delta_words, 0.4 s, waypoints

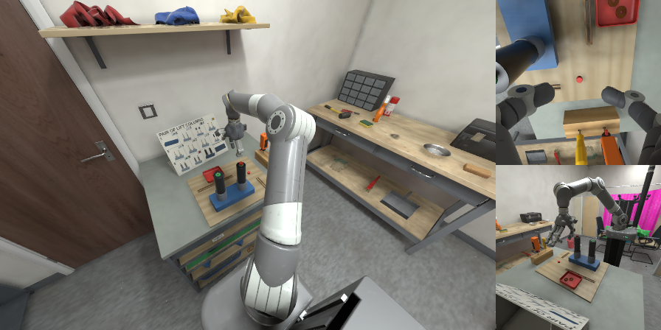R -70 567 734, -2 100 1, -41 -2 91, 56, tips 0 -41 164, 30 125 157, 0 39 166, -30 125 156. Camera 1657, 0 68 74, 100 0 0

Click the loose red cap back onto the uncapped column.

R right 66 down 133 away 46 tipright 1 close 1t500499500i500500500m500500500r500501500
